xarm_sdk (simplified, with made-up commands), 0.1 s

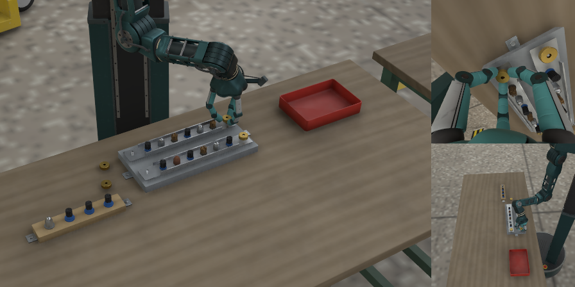R 204 267 46, 0 0 -100, 85 -53 0, 21, tips 0 -19 152, 16 9 152, -16 10 153. Base. Camera 1784 60 1229, -77 9 -63, 8 100 4
arm.set_servo_cartesian([203.8, 267.1, 46.3, -179.8, -0.2, 58.0])
arm.set_gripper_position(121)
arm.move_thumb(0.0, -19.5, 152.2)
arm.move_index(15.6, 9.0, 152.3)
arm.move_middle(-16.5, 9.5, 152.6)
base.move(0.0, 0.0, 0.0)

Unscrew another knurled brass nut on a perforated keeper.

arm.set_servo_cartesian([203.0, 266.5, 46.2, -180.3, -0.1, 35.0])
arm.set_gripper_position(137)
arm.move_thumb(0.0, -20.7, 152.2)
arm.move_index(17.6, 10.0, 152.3)
arm.move_middle(-16.7, 10.1, 152.3)
